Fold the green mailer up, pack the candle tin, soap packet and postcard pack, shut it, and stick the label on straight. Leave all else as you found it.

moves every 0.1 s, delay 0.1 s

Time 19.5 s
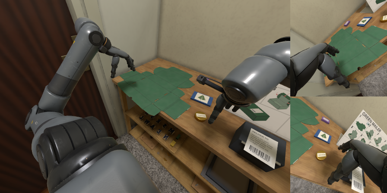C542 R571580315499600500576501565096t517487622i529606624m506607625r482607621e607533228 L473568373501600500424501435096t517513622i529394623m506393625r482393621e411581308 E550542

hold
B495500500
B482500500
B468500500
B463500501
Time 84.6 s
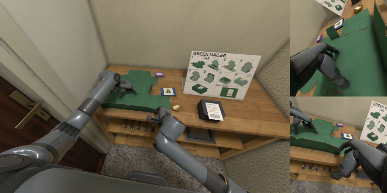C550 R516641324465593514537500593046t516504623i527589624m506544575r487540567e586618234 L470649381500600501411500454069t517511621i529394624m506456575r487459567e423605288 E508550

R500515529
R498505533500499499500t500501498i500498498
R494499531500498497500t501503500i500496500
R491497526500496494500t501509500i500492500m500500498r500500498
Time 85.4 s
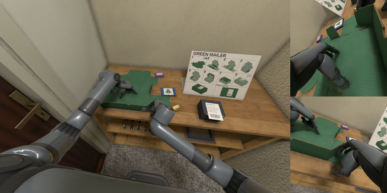C550 R513645342475596512528495596021t518520621i526572621m506544572r487540564e581617251 L469649381500600501411500454069t517511621i529394624m506456575r487459567e423605288 E508550

R488497507501492489500m500500497r500500497
R489497507501492489500t500504496i500497495m500500497r500500497e498493519
R490498506501492490500t499483494i502518492m500500506r500500505
R490498506501493490500t498485491i502521492m500500506
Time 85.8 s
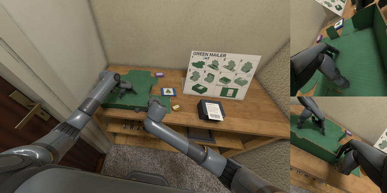C550 R509643344490599512515489598000t519536617i525557616m506544568r487540560e579615259 L469649381500600501411500454069t517511621i529394624m506456575r487459567e423605288 E508550

R490499506500494493500t499486492i502521490m500500505
R491499506499496495500t499501497i500501494r500500502
R491500505497498497500t500502499i500499496
R491500504496499499500t500501499i500500501
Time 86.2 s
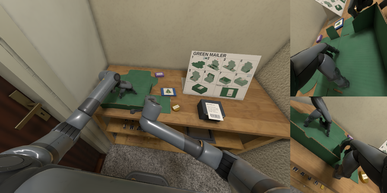C550 R505642345500599513505487599023t517521608i527578605m506544574r487540566e577613265 L469649381500600501411500454069t517511621i529394623m506456575r487459567e423605288 E508550

R493501504496500500500i500499504 Li500498498
R494502504496500501500t500502500i499494505
R494502504496500500500t500502500i499491503
R494502503497500500500t500502500i500503501
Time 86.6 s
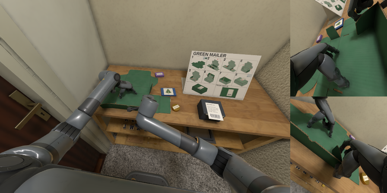C550 R502642345501600508504492600020t517523607i527575608m506544575r487540567e574612267 L469649381500600501411500454069t517511621i529394624m506456575r487459567e423605288 E508550

R494502503497500500500t501501499i500499499
R495502503t501506498i500494497m500500497r500500497
R496502503498500500500t501506498i499490497
R496502503t500508498i499492498m500500497r500500497
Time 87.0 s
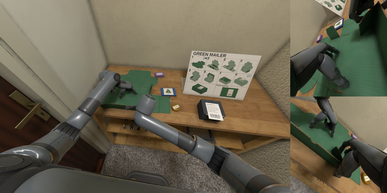C550 R500642345501600504504496600016t518525607i526571608m506544574r487540566e571612269 L469649381500600501411500454069t517511621i529394624m506456575r487459567e423605288 E508550

R496502503t501507498i500494499m500500497r500500497
R496502502t501506499m500500497r500500497
R497502503t501505499i500496500m500500497r500500497
R498502503t500505499i499496499m500500497r500500497
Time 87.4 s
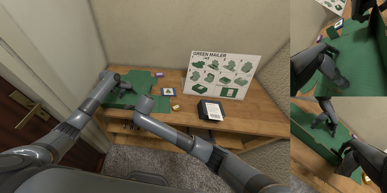C550 R499642345501600503504497600005t518532605i525563607m506544569r487540562e570612269 L469649381500600501411500454069t517511621i529394624m506456575r487459567e423605288 E508550

Rt500505499i500495499m500500497
Rt500505499i499495499m500500497r500501498
Rt501505499m500500497
R501502504t501503499m500500499
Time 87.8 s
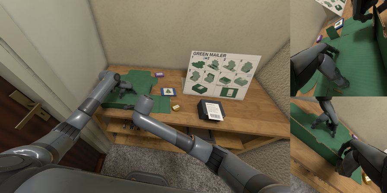C550 R498642345501600503504497600000t517536605i525559606m506544566r487540559e570612269 L469649381500600501411500454069t517511621i529394624m506456575r487459567e423605288 E508550

R502501504t500501499i500499499m500500501
R503500505r500499501
R504497505500500500500t499499500i500501500
R505494505501500500500t500501500i500499500
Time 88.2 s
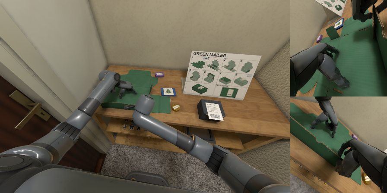C550 R499641345501600503504497600000t518536606i525559606m506544565r487541558e571612269 L470649381500600501411500454069t517511621i529394624m506456575r487459567e423605288 E508550

R506490505502500500500t500500499i500501500
R507487505503499500500t500499500i500501500
R510486506503496499500t500492501i501508500m500500502r500500501
R513489508503493499500t500495501i500503501m500500504r500500504e519494500
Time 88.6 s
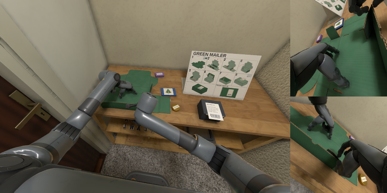C550 R502636346501600507504493600001t517535606i525560607m506544566r487540559e573612269 L470649381500600501411500454069t517511621i529394624m506456575r487459567e423605288 E508550

R517494510503488499500t500491502i501507501m500500506r500500505e527491499
R521499512503483498500t500495500i500503501m500500506r500500505 Lt499495501
R524502514503479498500t500491501i501508501r500500504
R525503514503478498500t500497500i500502501m500500503
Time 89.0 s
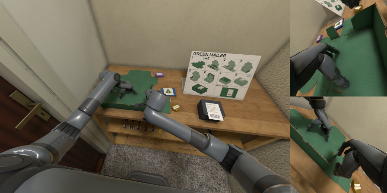C550 R509633349501599512486488598014t517526608i526568608m506544572r487540564e583608269 L470649381500600501411500454069t517511621i529394624m506456575r487459567e423605288 E508550

R527505513503478498500t500493501i501506501 Li500497498
R529509510502479497500t500497500i500503500 Li500497498
R534515506502481497500t500495500i501505500 Li500497498
R538520502503483497500 Li500497498
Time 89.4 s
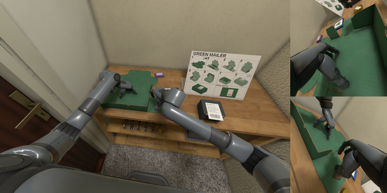C550 R521634353500599516455485588023t517519608i526574609m506544575r487540566e598601265 L470649381500600501411500454069t517511621i529394624m506456575r487459567e423605288 E508550

R538525499502485497500 Li500497498
R536528499501488497500i500501500 Li500497498
R528528501501492498500 Li500497498
R520526503501495499500 Li500497498
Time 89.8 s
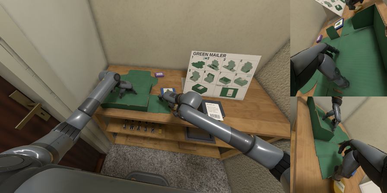C550 R537644352500598520435485575027t517516608i527576609m506544575r487540566e611593259 L469649381500600501411500454069t517511621i529394624m506456575r487459567e423605288 E508550

R511522503 Li500497498
R505519503 Lt500495501
R503517503
R503519503t500498501
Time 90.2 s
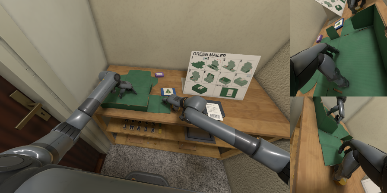C550 R543650353499598522432484571026t517517607i527577609m506544575r487540566e613592257 L470649382500600501411500454069t516511621i529394623m506456575r487459567e424605289 E508550

hold
Rt501496502 Li500498498
Rt501495502 Lt501496501i500498499
hold
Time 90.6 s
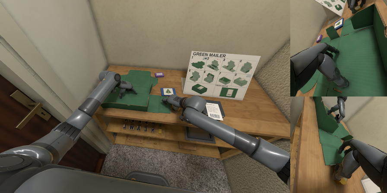C550 R543650353501598522432485571025t516518606i527577609m506544575r487540566e613592258 L470649382499600502411500454069t516511621i529394623m506456575r487459567e424606289 E508550

Rt502494502
Rt502494502 Li500499499
Rt502494502 Lt502496501i500499499
Rt502493502 Li500499499
Rt503493502 Li500499499
Li500499499
Rt503493502 Li500499499
Rt504493502 Li500499499
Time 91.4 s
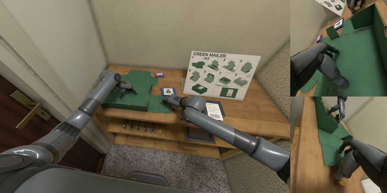C550 R543650353501598522431485571027t516517608i527577609m506544575r487540566e613592258 L470649382499600501411500454069t517511621i529394623m506456575r487459567e424605289 E508550

Lt502496501i500499499
Rt504492502 Li500499499
Li500499499
Rt504492501 Li500499499
Li500499499
Rt505492501 Lt502496501i500499499
hold
hold
R503520501 Li500499499
Rt505492500
hold
hold
Li500499499
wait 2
Lt503496501
hold
Rt505493499 Li500500499
hold
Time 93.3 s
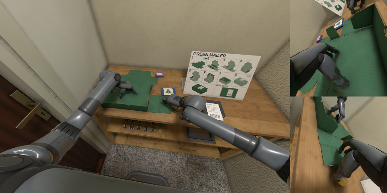C550 R543650353501598521431485571028t517515608i527577609m506544575r487540566e613591258 L470649382499600501411500454069t517511621i529394623m506456575r487459567e424605289 E508550

hold
Rt500500499
Rt497502499 Lt502495501i500499499
Rt497503499 Li500499499
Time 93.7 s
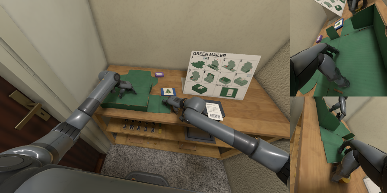C550 R543653352500598520432485571032t521512609i527577609m506544575r487540566e612592257 L469649382500600502411500454069t517511621i529395624m506456575r487459567e423605288 E508550

Rt497502499 Li500499499
Rt497502499 Li500499499
Lt501495501
R499502503t498501499 Li500498499
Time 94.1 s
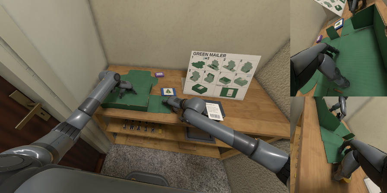C550 R543654352500598521432485571028t518515608i527577609m506544575r487540566e612592257 L470649382500600501411500454069t518511621i529395624m506456575r487459567e423605288 E508550

R498495501
R496493500
R495499499t500499500
R496507499t501499500
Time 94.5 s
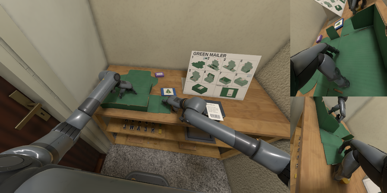C550 R542651351500598521432484572027t516516607i527577609m506544575r487540566e613592256 L470649381500600501411500454069t517512621i529395624m506456575r487459567e423605288 E508550

R498510501
R499509502
hold
Lt500495501
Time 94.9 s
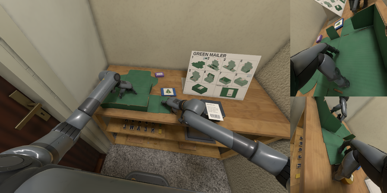C550 R542654350500598521432484571028t517516607i527577609m506544575r487540566e612594255 L470649381500600501411500454069t517511621i529395624m506456575r487459567e423605288 E508550

R500504503
Rt500499500 Li500498498
hold
Rt501499501
hold
hold
hold
Li500497498
Li500497498
hold
hold
hold
hold
hold
hold
hold
Lt500495501
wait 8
Rt500499501
hold
hold
Rt501498501
hold
hold
Li500498498
hold
hold
Rt500499500
hold
R498505503
R495504503
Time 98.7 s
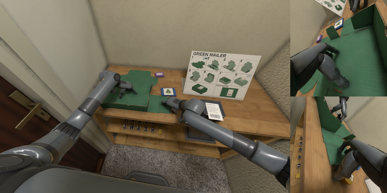C550 R541654350500598521432484571028t517515608i527577609m506544575r487540566e612594255 L470649381500600501411500454069t517511621i529394623m506456575r487459567e423605288 E508550

R492504504
R490504504
R493504504t502500500
R495502503
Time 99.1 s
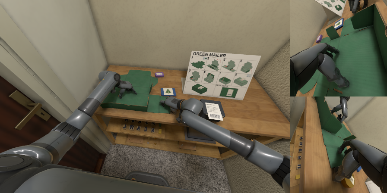C550 R539654351500598521432485572030t515513608i527577609m506544575r487540566e610595257 L469649382500600501411500454069t517511621i529394623m506456575r487459567e423605288 E508550

R496497503t504502500 Lt500495501
R496490504
R501489504t502503499
R506495503t502504498
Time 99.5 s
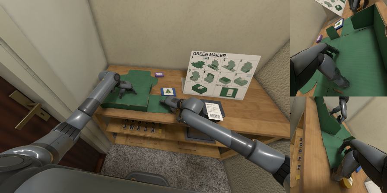C550 R539651350500598521432485572031t518513609i527577609m506544575r487540566e611594256 L469649381500600501411500454070t517512621i529394624m506456575r487459567e423605288 E508550

R507507503
R504517503t499501499
R498515503t498499500 L498519499
R494507503
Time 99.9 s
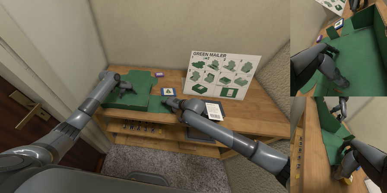C550 R541654350500598521432484571027t519517607i527577609m506544575r487540566e612594255 L470649381500600501411500454069t517511621i529394623m506456575r487459567e423605288 E508550

R493504503 L499519499
R492504504
hold
R494503504 L498519499
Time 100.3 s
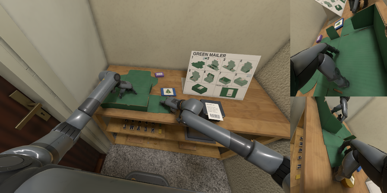C550 R539654351500598521432485571029t515514608i527577609m506544575r487540566e610595256 L469649382500600501411500454070t517512621i529394624m506456575r487459567e423605288 E508550

R495498504t503501500
R496490504 Li500497498
R495481504501500502500t504502500 Li500497498
R493475503502500503500e506492501 Li500497498
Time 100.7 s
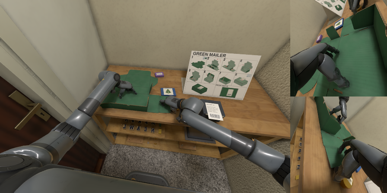C550 R539651351500598521432485571030t516514608i527577609m506544575r487540566e611594256 L469649381500600501411500454070t517512621i529394624m506456575r487459567e423605288 E508550

R489471504503500503500t503503499e505493502
R485468504503500503500t503503499
R481467505502500504500t503503499
R478467506501500504500t503502499
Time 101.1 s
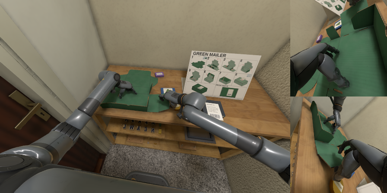C550 R535637351496597525432478570028t517515608i527577609m506544575r487540566e613591257 L469649381500600501411500454070t517512621i529394624m506456575r487459567e423605288 E508550

R475470506500500504500
R471472506499499505500
R469475506499499505500
R467479507499499504500
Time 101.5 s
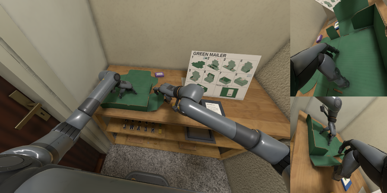C550 R524624352489596525433474570027t519516607i527577609m506544575r487540566e611590262 L469649381500600501411500454069t517511621i529394623m506456575r487459567e423605288 E508550

R466483507499499504500 L498519499
R466487507500499504500t500500499 L499519499
R468494507499500504500t499500500
R469500507498500503500
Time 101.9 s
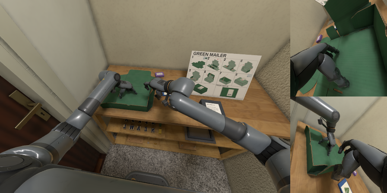C550 R510617354483595525434470569027t519517607i527577609m506544575r487540566e604592270 L470649381500600501411500454069t517511621i529394623m506456575r487459567e423605288 E508550

R472504507498499502500t499499500
R476506507499499502500 Li500498498
R480507506
R485506505499500501500t499499500
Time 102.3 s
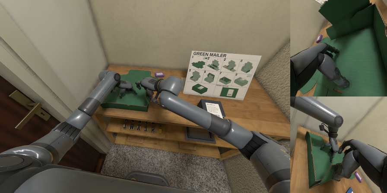C550 R499618355480595523434470569027t518516607i527577609m506544575r487540566e596595275 L470649381500600501411500454069t517511621i529394623m506456575r487459567e423605288 E508550

R492501504498500500500
R498496502497501498500
R501490501496502497500t500499500
R501486502496502497500 L498519499
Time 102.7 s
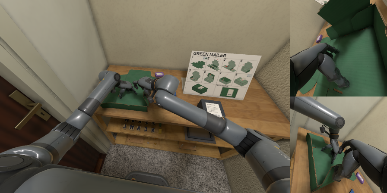C550 R496616355482596520434473570028t517516608i527577609m506544575r487540566e592595278 L470649381500600501411500454070t517512621i529394624m506456575r487459567e423605288 E508550

R502487502496501497500t501500500
R502489502496501497500
R502495502497501498500
hold
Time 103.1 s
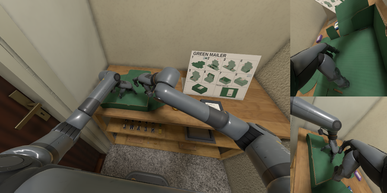C550 R497610354486598516435479573028t517515608i527577609m506544575r487540566e592592282 L470649381500600501411500454070t517512621i529394624m506456575r487459567e423605288 E508550

R500502504
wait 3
R499503504
R499503505
R500503505
hold
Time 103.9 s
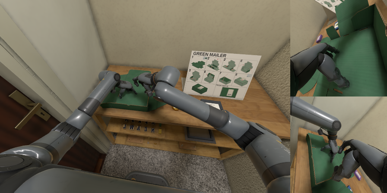C550 R497610354487598515435480573028t517515608i527577609m506544575r487540566e592591282 L470649381500600501411500454070t517512621i529394623m506456575r487459567e423605288 E508550

hold
hold
hold
hold
Lt499495501
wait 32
Li500498498
hold
Li500498499
hold
hold
hold
hold
hold
hold
hold
hold
hold
hold
hold
hold
hold
hold
hold
hold
hold
hold
hold
Rt500499503i500502504m500500503r500500501
Rt500494510i501510512m500503518r500499510
Rt499484514i502521514m500523540r500505532
Rt500477511i502521510m500545543r498535551
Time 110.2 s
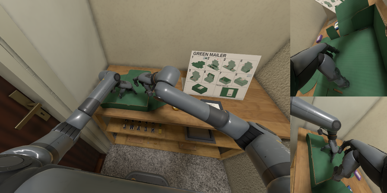C550 R497610354487598515435480573032t517513612i527581615m506543581r487539569e592591282 L470649381500600501411500454070t517512621i529394624m506456575r487459567e423605288 E508550

Rt500480504i501516502m500553529r495562542
Rm500540509r495558519
Rt500495499i500503499m500522500r497533501
Rr499513498
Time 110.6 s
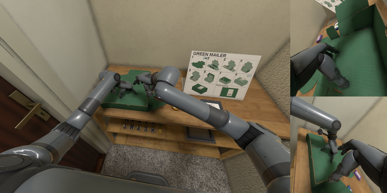C550 R497610354487598515435480573094t517490622i529603624m506598626r483594623e592591282 L470649381500600501411500454070t517512621i529394624m506456575r487459567e423605288 E508550

hold
hold
hold
L497515499499500500500t499494502i500499499
R499503505 L496509500499499500500t499492502i500500499
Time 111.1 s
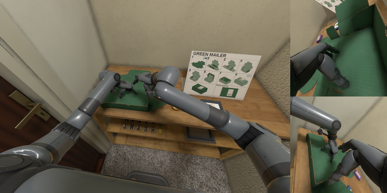C550 R497610354487598515435480573096t517487622i529606623m506607624r482607621e592591282 L470649381500600501411500454069t517511621i529394624m506456575r487459567e423605288 E508550

R498504508499496498500 L495499501499498500500i500501500
R495506512498491497500 L494488503500497500500t500494502i500503500
R492509520496485495500 L493479505501496500500t500499501i499505500
R491512525495480493500 L494477505501496499500t501500501i500501500
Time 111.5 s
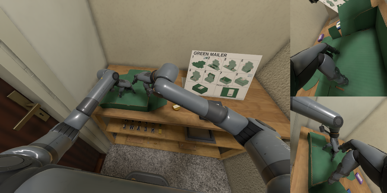C550 R496612357489599512428484567096t517487622i529606623m506607624r482607621e592589283 L468646380500600500413500451060t516505623i528399625m506456575r487459567e422605286 E508550

R490514529495477492500 L494483506502497499500t501499500i500502500
R490519529495477492500 L494491508502498500500t501492501i500505502m500500499r500500499
R491527523496481494500 L494497510502498500500t500499500i500503500m500500499r500501500
R493535516498487496500 L495500510502498499500t500498500i500503500
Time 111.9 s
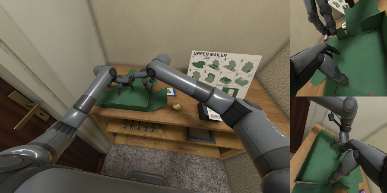C550 R493619368498600501409497540096t517487622i529606623m506607624r482607621e580577295 L465639384500600503415502447055t517501624i528402626m506456575r487459566e421604287 E508550

R496544508499494498500 L495501509503498499500t500488501i499514501m500500498r500500498
R499549502500498499500 L495501508503499500500t499498499i500497498m500500501r500499500
R500548500 L495502508503499500500t499500499i500498497m500500501r500500501
R500542500 L495502509503498499500t500498500i501494499m500500501r500500501
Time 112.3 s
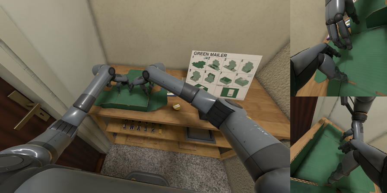C550 R491638371500600499405501532096t517487622i529606623m506607624r482607621e569580297 L463639388501600507416504445045t517496624i527412628m506456574r487460566e421603288 E508550

R500534500 L495502510503498499500t501483500i499512500m500500497r500500497
R500523500 L495501510503498500500t500498497i500495498m500500501r500500501
R500514500 L495501509503498500500t500503495i500498498m500500501r500500501
R502509499 L495501509503499499500t500505493i500500492
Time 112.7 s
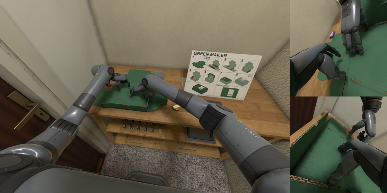C550 R491650372500600500405500532096t517487622i529606623m506606624r482607621e564585295 L461640392502599511418507443039t517489623i527411626m506456574r487460566e422602289 E508550

R506509499m500501501 L494503510503499499500t500498498i500505498
R511508498 L494503511503498500500t501486495i499512501m500500497r500500497
R518508498 L494503511502498500500t500498496i500502495m500500501r500500501
R525508497t500497499e518500497 L495503510502499499500t500501494i500500493m500500501r500500501
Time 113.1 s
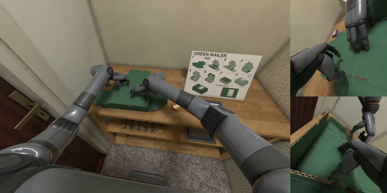C550 R493650372499600501405499532096t517490623i529606623m506610624r482607621e566585295 L458641397502599515420511442030t518484617i527419624m506456573r487460565e423602290 E508550

R530508497t500496499m500496501 L497503510503499499500t500504495i501497493
R531508497m500494502 L497505510503500500500t500499494i500501493
R529508497t501496499 L495510509502501500500i500504493
R528507497t501496499m500493502 L494514507501502500500t500498500i500502500
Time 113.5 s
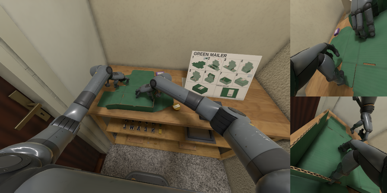C550 R503651371499600501405499532096t516488622i529606623m506611624r482607621e574586293 L456642401503598519420514442032t517487610i527419613m506456575r487460567e423601292 E508550

R524508498m500492502 L495517505500503500500t500491498i499509499m500500497r500500498
R518508498m500492502 L497517504500504500500t500498499i500501499m500500499r500500499
R509510499m500491502 L498515502t500496499i500504497m500500499r500500499
R503511499t501497499 L499512502t500503500i501496498m500500502r500500501
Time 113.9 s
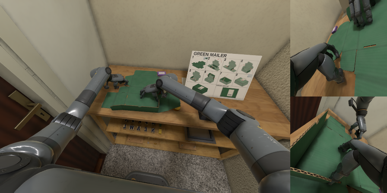C550 R510650370499600501405499532096t517487622i529606623m506610624r482607621e580586291 L454649403504598519417514445025t517482608i527424611m506456573r487460566e425599295 E508550

R501512499 L499508501i500499498
Rm500492502 L499505501
Rt502500500
Rt502501501 L500503502
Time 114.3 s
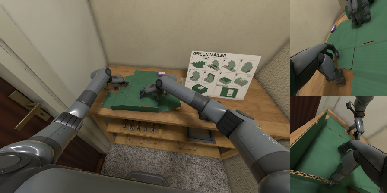C550 R509651370498600501405498532096t516484621i529606623m506607624r482607621e579587291 L453652403504598519417514445027t517483608i527423609m506456575r487460566e425599295 E508550

Rt502502501m500493502 Lt500502500
Rt502503501
hold
Rt502504501 L502503499500498500500
Rm500492502 L504503496500497501500
Rt502505502 L507503497500498500500t500501500
